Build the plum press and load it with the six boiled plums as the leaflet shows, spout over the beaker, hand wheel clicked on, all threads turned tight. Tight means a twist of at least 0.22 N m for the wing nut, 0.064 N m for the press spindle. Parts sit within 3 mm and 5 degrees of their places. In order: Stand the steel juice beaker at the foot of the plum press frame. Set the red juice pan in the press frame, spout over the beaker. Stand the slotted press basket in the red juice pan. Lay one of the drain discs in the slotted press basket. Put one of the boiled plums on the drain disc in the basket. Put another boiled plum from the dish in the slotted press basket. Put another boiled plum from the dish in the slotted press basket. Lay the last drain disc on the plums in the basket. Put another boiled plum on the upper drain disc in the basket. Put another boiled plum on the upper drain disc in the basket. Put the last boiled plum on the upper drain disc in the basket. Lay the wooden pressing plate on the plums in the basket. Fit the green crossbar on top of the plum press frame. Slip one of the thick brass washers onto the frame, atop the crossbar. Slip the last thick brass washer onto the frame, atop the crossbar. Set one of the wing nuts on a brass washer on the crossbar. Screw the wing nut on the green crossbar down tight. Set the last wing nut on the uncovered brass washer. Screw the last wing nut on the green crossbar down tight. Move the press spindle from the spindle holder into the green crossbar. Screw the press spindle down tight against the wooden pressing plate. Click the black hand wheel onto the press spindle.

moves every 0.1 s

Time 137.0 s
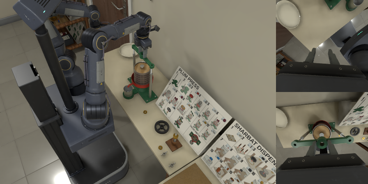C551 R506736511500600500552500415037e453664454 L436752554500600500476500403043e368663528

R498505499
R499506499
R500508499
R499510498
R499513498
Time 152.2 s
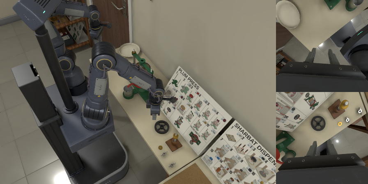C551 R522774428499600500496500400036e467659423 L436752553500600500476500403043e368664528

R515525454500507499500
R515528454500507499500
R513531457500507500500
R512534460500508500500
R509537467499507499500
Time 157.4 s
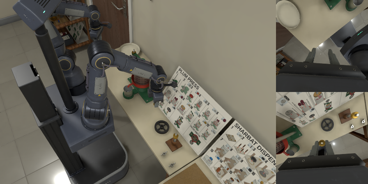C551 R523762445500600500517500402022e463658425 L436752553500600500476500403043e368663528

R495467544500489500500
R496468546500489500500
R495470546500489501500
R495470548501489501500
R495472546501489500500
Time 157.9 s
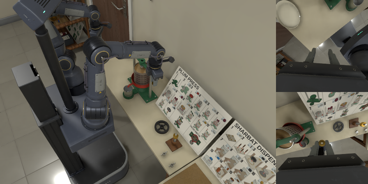C551 R521746469500600500536500407022e459658430 L436752554500600500476500403043e368664528

R494472546501489500500
R494475543500490500500
R495480538500491500500e498505524
R497489528500493500500
R497495519501496500500
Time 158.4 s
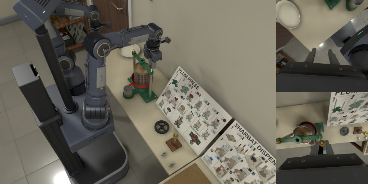C551 R519737489500600499550499414022e458660441 L436752554500600500476500403043e368664528

R499500509501498500500
R499501503
R499501500500499500500
hold
hold
hold
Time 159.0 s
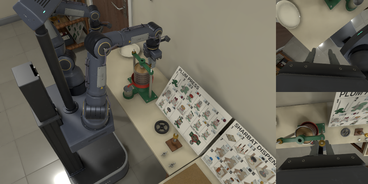C551 R519737490500600500552500415022e459660443 L436752554500600500476500403043e368664528

hold
R500500498
hold
hold
R499499498
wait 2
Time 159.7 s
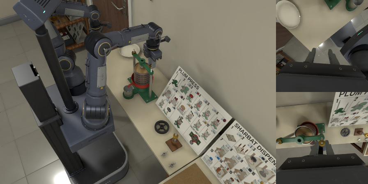C551 R519737490500600500552500415022e459660443 L436752554500600500476500403043e368664528

R499504499
R499510500
R499512500
R499512499
R500513498
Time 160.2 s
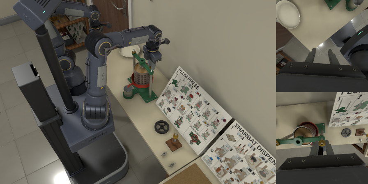C551 R518742490500600500552500415022e459661444 L436752554500600500476500403043e368664528

R500514498
R500514499
R499513499
R499510499
R499505499
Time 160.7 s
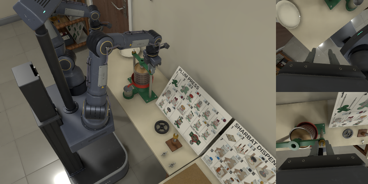C551 R519749490500600500552500414022e460662446 L436752554500600500476500403043e368664528

R499502499
hold
hold
R499501499500500500510
hold
hold
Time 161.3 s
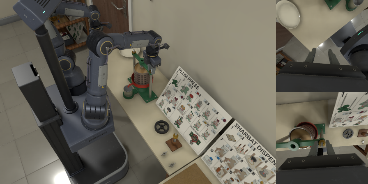C551 R518749490500600500552500415032e460662446 L436752554500600500476500403043e368664528

hold
R499494499
R499484499
R499475497
R497471492500501500500e493495487
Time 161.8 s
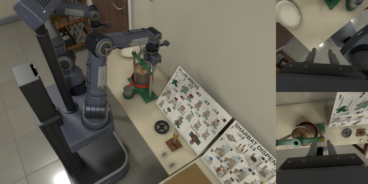C551 R518742490500600500552500415032e460661444 L436752554500600500476500403043e368664528

R494477485e492494483
R491489478
R490503469
R489515460500501500500
R491523453
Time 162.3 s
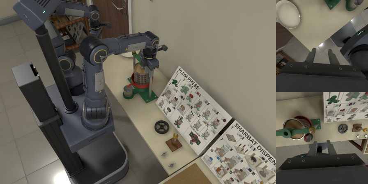C551 R514741477500600500551500414032e456657431 L436752554500600500476500403043e368664528

R494526451500501500500
R499526451
R502525450500501500500e505501468
R505525451e506503472
R506526452
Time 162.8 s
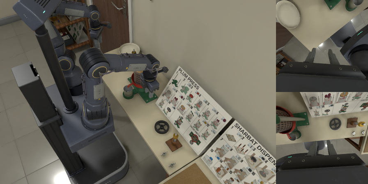C551 R515756450500600501549501413032e459657412 L436752553500600500476500403043e368663528

R509527452499501500500
R511526453
R513527453500501500500
R514528454500501500500
R514528455
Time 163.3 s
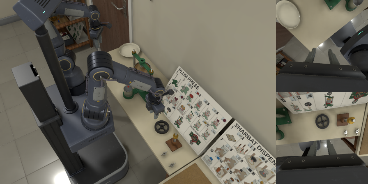C551 R520769428499600501548501412032e464659410 L436751553500600500476500403043e368664528

R516528455499501499500
R517528456
R517529456500501499500
R516531456500502500500
R516533457
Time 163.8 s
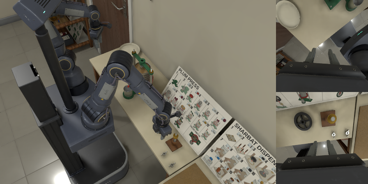C551 R530786404499600500546501411032e482664417 L436752553500600500476500403043e368664528

R514534461
R512533467500501499500
R508529475
R504521486
R501514494
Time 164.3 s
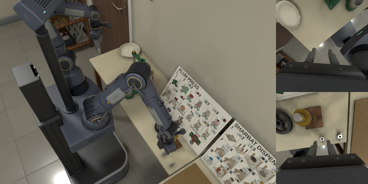C551 R534801391500600500545501411032e499675412 L437752553500600500476500403043e368664528

R500507498
R499503499
hold
R499500500
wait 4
R499499501
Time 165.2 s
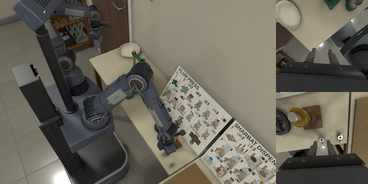C551 R535803391500600500545500411032e501677412 L437752553500600500476500403043e368664528

hold
hold
hold
R499500500500496500500
R499502501500491500500
R499509500500492500500
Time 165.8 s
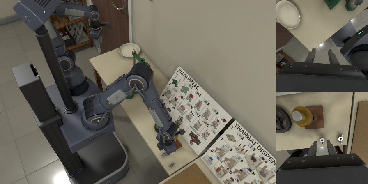C551 R535803391500600500552500415032e501677412 L436752553500600500476500403043e368664528

R498515500500495500500
R499517500
R499514500
R499510500
R499506500
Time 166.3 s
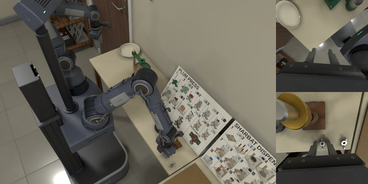C551 R534811391500600500554500416032e506681410 L437752553500600500476500403043e368664528

hold
hold
hold
R499499500500500500468
hold
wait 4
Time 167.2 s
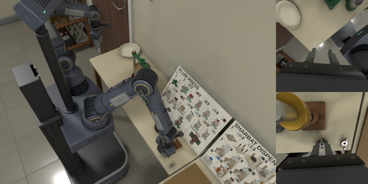C551 R535811391500600500554500416017e506682410 L437752553500600500476500403043e368664528

hold
hold
R499494500
R498484501
R496473507500498500500e482481511
R493465518500497500500
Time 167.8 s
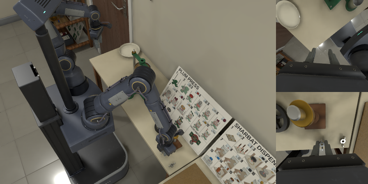C551 R534806392500600500555500416017e503678411 L437751553500600500476500403043e368664528

R489462530500496500500
R486464538500495500500
R484466543500495500500
R484469545500495500500
R483471546500495500500
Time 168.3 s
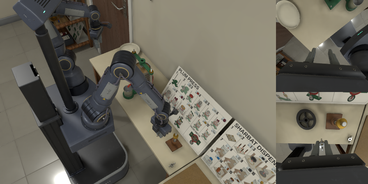C551 R528787412500600500562500421017e483664419 L436752553500600500476500403043e368663528

R483471547500495501500e465486505
R483472548500495501500e468489503
R483472548500495500500e471491499
R483472547500495500500
R483471548501495500500
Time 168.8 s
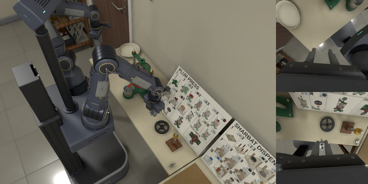C551 R519773436500600499568499427017e467659419 L436751553500600500476500403043e368663528

R483471548501495500500
R483472547501495500500
R484471547500495500500
R484470547500495501500
R484471546500495501500e489499516
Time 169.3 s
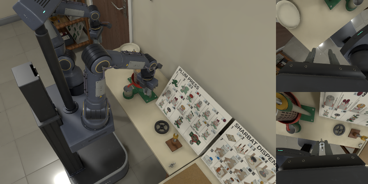C551 R512760458501600499574499432017e460657419 L436752553500600500476500403043e368663528

R484472546501495500500e489499519
R484473548501495500500e489500523
R485475549501495500500
R486478550500495500500
R486479552500495500500
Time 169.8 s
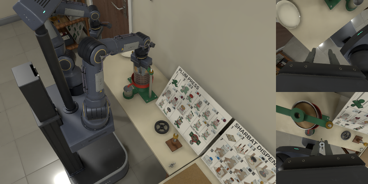C551 R503745486500600500580499440017e455657432 L436752553500600500476500403043e368664528

R487482553500495501500
R488484553501495501500
R488486553501495500500
R488486553501495500500e496514540
R488489552501496500500
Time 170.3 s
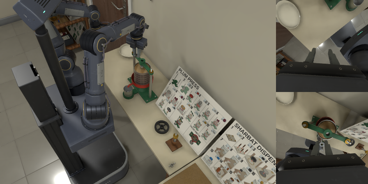C551 R497737514500600499585500447017e453663451 L436752554500600500476500403043e368664528

R489492548501496500500
R492496538501497500500
R494500527500497500500
R497502514
R498503505
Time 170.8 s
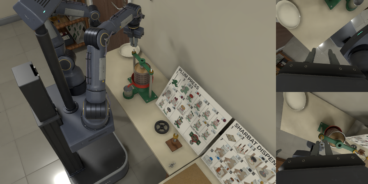C551 R493735532500600499588500452017e454670465 L436752554500600500476500403043e368664528

hold
R500501499
hold
hold
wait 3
R500499497
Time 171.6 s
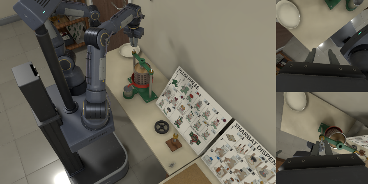C551 R493736533500600500588500452017e454670466 L436752554500600500476500403043e368664528

hold
hold
hold
R499504498
R499509498
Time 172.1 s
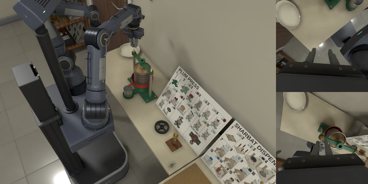C551 R493737532500600499588500452017e454670465 L436752554500600500476500403043e368664528

R499512498
R499511499
R499511499
R500511499
R500511498
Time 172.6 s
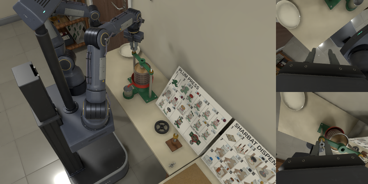C551 R493744532500600499588500452017e454670466 L436752554500600500476500403043e368664528

R500510498
R500507498
R500505498501504499500
R500502498500523499500e490502505
R500501498500545500500
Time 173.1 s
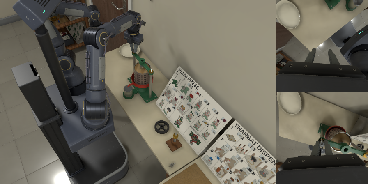C551 R493746532500600500576500435017e452671467 L436752554500600500476500403043e368664528

R500501498500557500500
R500501498500556500500e484508511
R500501498500544500500
R500501498500529500500
R500501498500515500500
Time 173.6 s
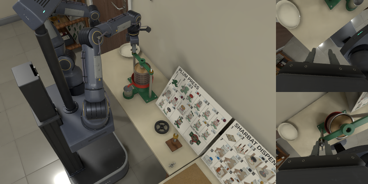C551 R493746532500600500511500401017e446674471 L436752554500600500476500403043e368664528

hold
hold
R500501498500500500529
hold
hold
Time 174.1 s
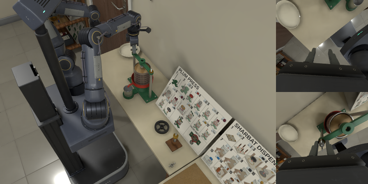C551 R493747532500600500509500400032e445674471 L436752554500600500476500403043e368664528

hold
hold
hold
R501498498
R511494494500497500500
R520490488500494500500
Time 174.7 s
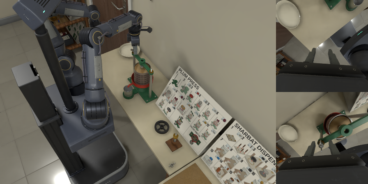C551 R496745531500600500512500401046e446674471 L436752554500600500476500403043e368664528

R520492481500492500500
R511496476500492500500
R498499477500492500500
R488499480500492500500
R481500487500492500500e487492487
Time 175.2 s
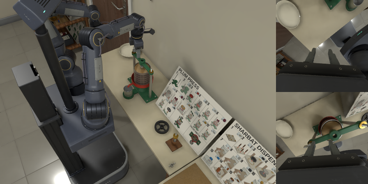C551 R498744522500600500524500403046e448668464 L436752554500600500476500403043e368664528

R479500493500492500500
R479500504499491500500
R484499514500492500500
R495500521500492500500
R505500523500492500500
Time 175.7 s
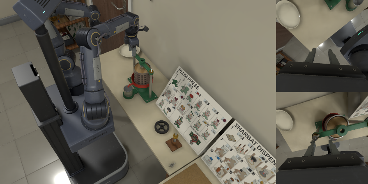C551 R491744526500600500539500408045e445668464 L436752553500600500476500403043e368663528

R515500520500491500500
R521500513501492500500
R525499503501492500500
R524499492501493500500
R517500482500492500500
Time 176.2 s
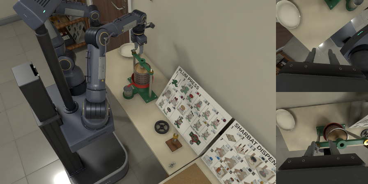C551 R501744530500600500553500415046e453672469 L436752554500600500476500403043e368663528

R507500477500492500500
R496499478500492500500e494490485
R487499482500492500500
R479499489500492500500
R477499496500492500500
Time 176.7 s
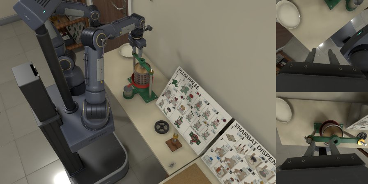C551 R497745522500600500564500423045e451667462 L436752554500600500476500403043e368664528

R480500508500492500500
R486500518500492500500
R497500523500492500500
R509500522500492500500
R518500518500492500500
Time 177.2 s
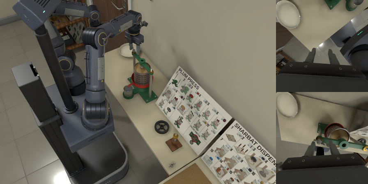C551 R495745531500600500575500433046e452670466 L436752554500600500476500403043e368664528

R523500514500492500500
R524500501501492500500
R522499489501492500500
R512499480501492499500
R501499477500492499500e495489485
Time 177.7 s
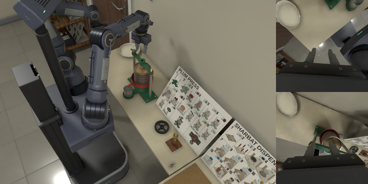C551 R504745529500600500583500445046e459672467 L436752554500600500476500403043e368664528

R491499477500492500500e490488484
R485499480500492500500e490489484
R480499490500492500500e491493489
R477499503500492500500e492498497
R483500515499492500500
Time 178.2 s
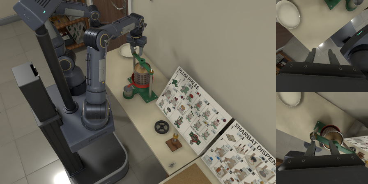C551 R496745525500600500590500457045e454667461 L436752554500600500476500403043e368664528

R490500522499491500500
R500500525500492500500
R507500524501492501500
R517500518501492501500
R522500507500492500500
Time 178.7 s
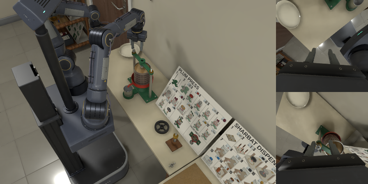C551 R499745536500600499596500471046e458673469 L436752554500600500476500403043e368664528

R522499495501492500500
R518499485501492500500
R510499478500493499500
R500500477500493499500
R489499480500492500500
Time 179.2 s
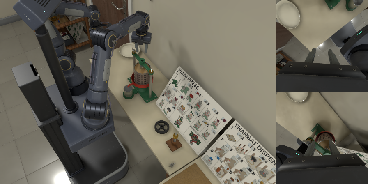C551 R504745528500600500599500484046e462671465 L436752554500600500476500403043e368664528

R482499485500491500500
R477499496500491500500
R477500507499492500500e489500503
R483500517499492500500e493506513
R492500523500492500500e500511519
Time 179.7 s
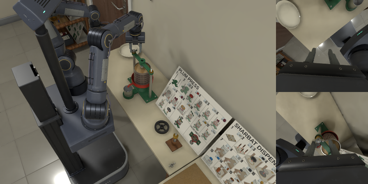C551 R496745530501600500600499499046e458669463 L436752554500600500476500403043e368664528

R502500525500492501500
R506500522501492501500
R500501504
R490503486
R488503481500500499500
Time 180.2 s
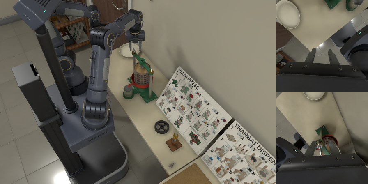C551 R494747534500600500600500508046e459672467 L436752554500600500476500403043e368664528

R492503488
hold
R499501498
hold
hold
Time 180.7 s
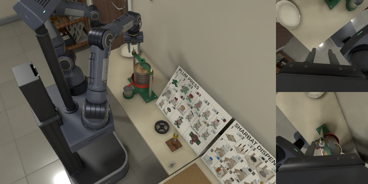C551 R493747532500600500600500508046e458670465 L436752554500600500476500403043e368664528

R500499499500500500460
R500499499500500500460
R500500498500500500460
R499500498501500500460
hold
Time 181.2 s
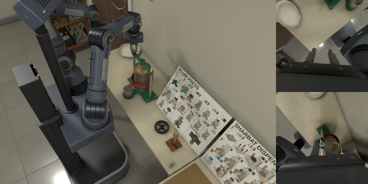C551 R493748532500600500600500508017e458670465 L436752554500600500476500403043e368664528

R500499499
R500499499500504500500
R500499499500523500500
R500499499500543500500
R500499499500555500500e483504510
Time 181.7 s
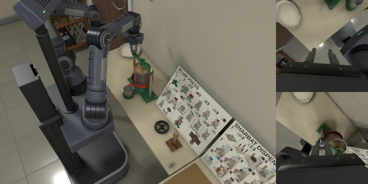C551 R493748532500600500595500469016e456670466 L436752554500600500476500403043e368664528

R500499499500558500500
R500499499500559500500
R500499499500559500500
R500499499500558500500e482508510
R500499498500556499500
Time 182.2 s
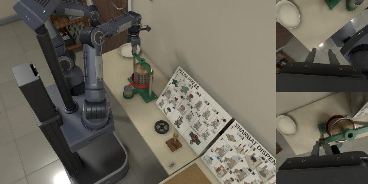C551 R493748532500600500531500405017e447673471 L436752554500600500476500403043e368663528

R499499498500542499500
R499499499500528500500
R499499499501516500500
hold
hold
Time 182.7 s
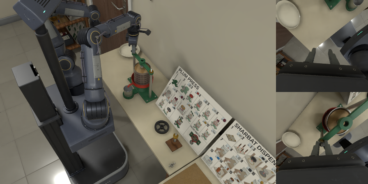C551 R493748532500600500488500401017e444675473 L436752554500600500476500403043e368664528

hold
R500499499501502500523
hold
hold
R500499499500501500500
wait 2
